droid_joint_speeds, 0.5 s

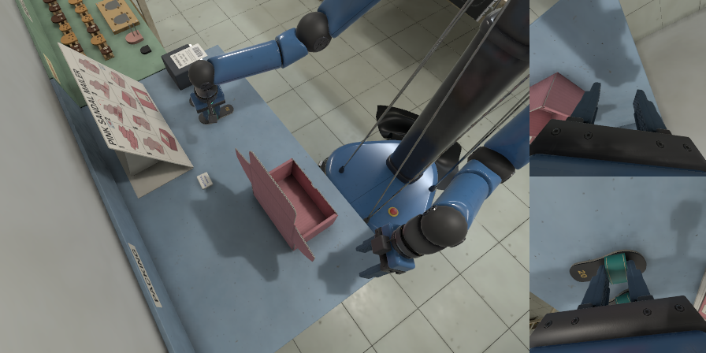R joints 16 44 44 -12 -86 82, 646 -422 827, -2 -21 -98, 99 -12 0, 30. L joints 8 10 110 10 -95 -42, 563 240 903, 43 -12 -90, 57 80 16, 53. Torso joints 667. Base. Camera 821 230 1657, -21 -38 -90, -84 54 -3

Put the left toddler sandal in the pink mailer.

[-0.09, -0.15, 0.62, 0.00, -0.44, -0.20, 1.00, 0.01, 0.00, 0.01, 0.01, 0.00, 0.00, 0.43, 0.000, 0.000, 0.000, 0.000]
